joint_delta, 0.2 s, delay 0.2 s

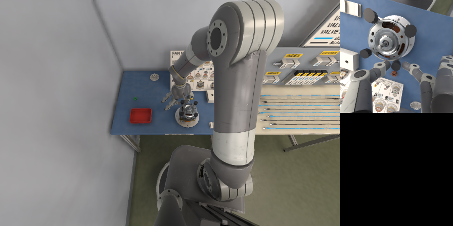R joints -23 31 7 117 -31 41 -79, 490 192 137, 5 -13 -99, -41 90 -14, 30, tips 0 -28 176, 30 118 163, 0 25 179, -30 124 157. Torso joints 873. Base. Camera 3 171 873, 46 10 -88, 21 -98 0

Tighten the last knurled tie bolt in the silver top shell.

R668508644504500495107499t500500500i500506494m500501500 B500500500
